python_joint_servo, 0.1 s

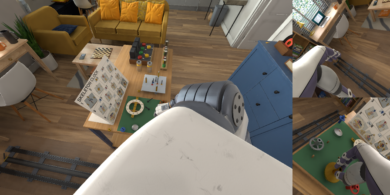R joints -41 12 34 115 66 -69 -72, 222 -370 64, 1 0 -100, 77 63 1, 3, tips 15 36 124, 24 54 126, 6 55 125, -9 40 60, -21 40 54. L joints 95 43 -68 113 68 -97 64, 540 151 523, 0 0 -100, -100 0 0, 96, tips 15 12 123, 21 -106 124, 4 -106 125, -13 -107 122, -28 -104 102. Torso joints 867. Base. Head -52 55. Camera 95 -57 767, 36 -45 -82, -78 -62 0
right.servo_j([-0.720, 0.214, 0.598, 2.008, 1.147, -1.210, -1.258])
right.gripper.move(0.003)
right.move_thumb(0.015, 0.036, 0.124)
right.move_index(0.024, 0.054, 0.126)
right.move_middle(0.006, 0.055, 0.125)
right.move_ring(-0.009, 0.040, 0.060)
right.move_little(-0.021, 0.040, 0.054)
left.servo_j([1.651, 0.750, -1.188, 1.967, 1.188, -1.701, 1.113])
left.gripper.move(0.096)
left.move_thumb(0.015, 0.012, 0.123)
left.move_index(0.021, -0.106, 0.124)
left.move_middle(0.004, -0.106, 0.125)
left.move_ring(-0.013, -0.107, 0.122)
left.move_little(-0.028, -0.104, 0.102)
torso.move(0.867)
base.move(0.000, 0.000, 0.000)
head.move(-0.901, 0.959)

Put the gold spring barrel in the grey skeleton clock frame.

right.servo_j([-0.734, 0.223, 0.614, 2.051, 1.155, -1.230, -1.224])
right.gripper.move(0.000)
right.move_thumb(0.016, 0.046, 0.121)
right.move_index(0.022, 0.048, 0.124)
right.move_middle(0.006, 0.051, 0.123)
right.move_ring(-0.010, 0.041, 0.058)
right.move_little(-0.021, 0.040, 0.052)
